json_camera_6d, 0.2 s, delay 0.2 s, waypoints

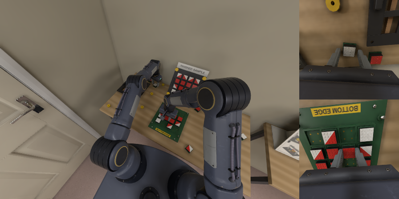R 122 134 760, 0 60 80, -87 -39 30, 31. L 56 -145 982, 7 54 84, -76 -51 39, 46. Base. Camera 1546, 0 -60 -80
{"right": {"position": [0.122, 0.134, 0.760], "rotation": [-0.490, 0.701, -0.518, -0.872, -0.392, 0.295], "gripper": 0.031}, "left": {"position": [0.056, -0.145, 0.982], "rotation": [-0.642, 0.670, -0.372, -0.763, -0.514, 0.392], "gripper": 0.046}, "base": [0.000, 0.000, 0.000]}

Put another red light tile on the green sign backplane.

{"right": {"position": [0.122, 0.136, 0.764], "rotation": [-0.498, 0.694, -0.520, -0.867, -0.396, 0.302], "gripper": 0.034}, "left": {"position": [0.056, -0.143, 0.985], "rotation": [-0.642, 0.670, -0.372, -0.763, -0.514, 0.392], "gripper": 0.028}, "base": [0.000, 0.000, 0.001]}
